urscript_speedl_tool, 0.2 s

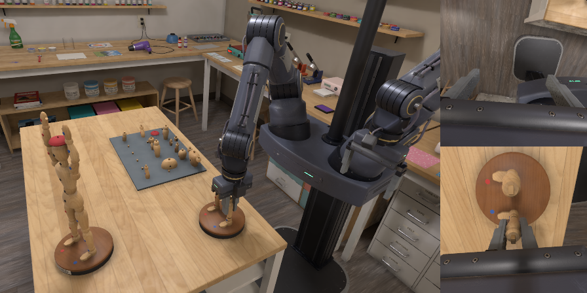R 73 622 670, 0 100 0, 84 0 55, 20. L 401 441 603, 0 100 0, -60 0 80, 110. Base. Camera 707, 4 52 85, 100 -7 0

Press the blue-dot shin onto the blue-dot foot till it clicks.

speedl(in_tool([0.001, -0.003, 0.026, 0.00, 0.00, 0.00]), a=5) # right
rq_move(255) # right
speedl(in_tool([0.000, 0.000, 0.000, 0.00, 0.00, 0.00]), a=5) # left
rq_move(0) # left
set_base([0.000, 0.000, 0.00])
